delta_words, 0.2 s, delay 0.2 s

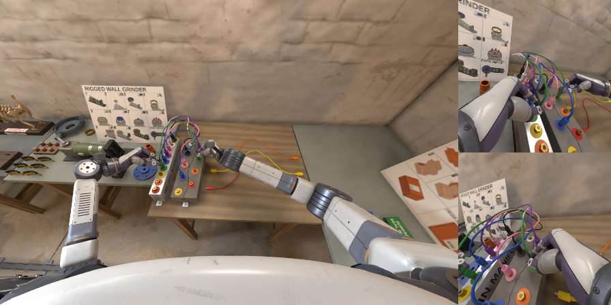R -141 558 440, -78 62 5, 4 -3 100, 0, tips 19 38 125, 16 55 126, 7 45 63, -10 43 56, -22 42 51. L -305 535 377, 84 55 0, -3 6 -100, 0, tips 19 -37 125, 16 -53 126, 7 -45 63, -10 -43 56, -22 -42 51. Base. Head 0 52. Camera 656, 0 78 62, 100 0 0

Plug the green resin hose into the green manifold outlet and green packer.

R left 1 down 15 tipnear 1 tipright 1 open 1t498513495i502487495m500499501r500499500l500500500 L left 1 down 16 tipnear 1 tipleft 1t497487496i502513496m500500500r500500500l501500500 B500500500 E499500
